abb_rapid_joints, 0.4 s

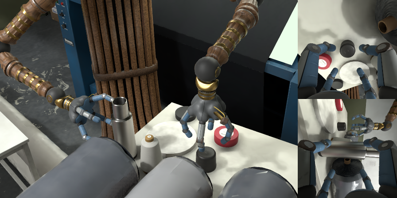R joints 99 57 -135 120 22 6 60, 566 -162 141, 72 69 -13, 56 -45 70, 139, tips 0 -80 179, 79 0 179, 0 79 179, -79 0 179. L joints 34 87 -106 82 -91 74 16, 768 184 145, 0 0 -100, 84 -55 0, 105, tips 0 62 179, 62 0 179, 0 -62 179, -62 0 179. Torso joints 483. Camera 1744 -166 1011, -82 13 -55, 20 98 -8
T_ROB_R: MoveAbsJ [99.2,56.8,-135.3,120.2,21.9,6.4,60.1], vmax, fine, tool0;
T_ROB_R: g_MoveTo 139.4;
T_ROB_R: Set_thumb [0.0,-79.6,179.3];
T_ROB_R: Set_index [79.4,0.0,178.8];
T_ROB_R: Set_middle [0.0,79.4,178.9];
T_ROB_R: Set_ring [-79.3,0.0,178.9];
T_ROB_L: MoveAbsJ [33.9,86.9,-105.7,82.3,-91.1,74.0,15.6], vmax, fine, tool0;
T_ROB_L: g_MoveTo 104.9;
T_ROB_L: Set_thumb [0.0,62.4,178.6];
T_ROB_L: Set_index [62.1,0.0,179.2];
T_ROB_L: Set_middle [0.0,-62.1,179.2];
T_ROB_L: Set_ring [-62.1,0.0,179.2];
Set_torso [483.0];

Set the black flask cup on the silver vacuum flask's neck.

T_ROB_R: MoveAbsJ [98.3,56.1,-134.3,120.1,22.1,5.4,60.1], vmax, fine, tool0;
T_ROB_R: g_MoveTo 139.5;
T_ROB_R: Set_thumb [0.0,-79.4,179.3];
T_ROB_R: Set_index [79.8,0.0,178.8];
T_ROB_R: Set_middle [0.0,79.7,178.8];
T_ROB_R: Set_ring [-79.7,0.0,178.8];
T_ROB_L: MoveAbsJ [33.6,86.0,-106.2,81.4,-91.6,73.3,15.3], vmax, fine, tool0;
T_ROB_L: Set_thumb [0.0,61.8,178.7];
T_ROB_L: Set_index [62.4,0.0,179.2];
T_ROB_L: Set_middle [0.0,-62.5,179.2];
T_ROB_L: Set_ring [-62.4,0.0,179.2];
